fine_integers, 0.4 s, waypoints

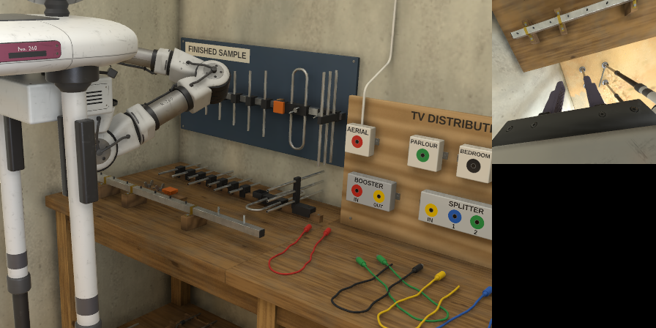R 375 214 270, 11 0 -99, 2 -100 0, 37. Base. Camera -581 -1287 665, 70 66 -27, 69 -72 3
37506,21414,27019,-31334,-273,-1776,3734,0,0,0

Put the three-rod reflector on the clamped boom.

49503,11933,24145,-31241,-402,-3183,3433,-4,-21,0
